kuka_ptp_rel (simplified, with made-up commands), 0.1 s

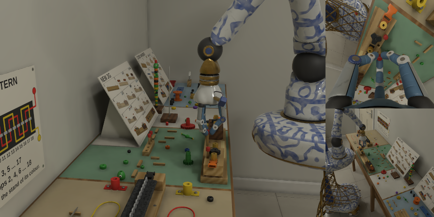R joints -61 23 -45 130 28 37 -2, 376 122 135, 0 0 -100, 100 -4 0, 7, tips 0 -11 146, 10 6 146, -10 6 146. Torso joints 567. Base. Camera 349 1173 503, 15 -95 -27, -99 -16 -1

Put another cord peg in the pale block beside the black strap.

PTP_REL {A1 0.85, A2 0.71, A3 1.06, A4 0.53, A5 1.22, A6 -1.15, A7 -1.05}
GRIP(0.0)
SET_torso({t1 1.2})
